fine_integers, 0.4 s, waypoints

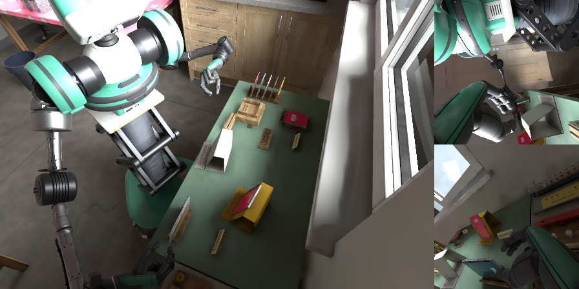R 555 -271 93, -39 87 -30, 92 36 -15, 25, tips 15 27 124, 24 67 125, 6 67 125, -10 40 66, -21 39 59. L 247 270 179, 73 -44 -52, 42 89 -16, 18, tips 15 -30 124, 24 -63 126, 6 -64 125, -10 -40 66, -21 -39 59. Base. Camera 821 -293 843, -44 44 -79, 73 68 -2
55521,-27147,9349,-11730,-15314,-6826,2498,1525,2735,12374,2363,6742,12520,619,6723,12512,-967,4025,6558,-2134,3935,5938,24723,27044,17942,3788,21180,-4356,1797,1540,-3035,12434,2378,-6315,12564,612,-6350,12521,-977,-4009,6589,-2111,-3905,5943,0,0,0

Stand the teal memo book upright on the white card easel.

54138,-24564,8175,-11821,-15321,-6714,1352,1520,3276,12386,2372,6224,12521,620,6218,12487,-969,4039,6612,-2126,3920,5883,24717,27046,17937,3788,21180,-4356,1780,1547,-2977,12433,2375,-6315,12566,609,-6312,12517,-980,-4086,6607,-2089,-3907,5956,3,8,1
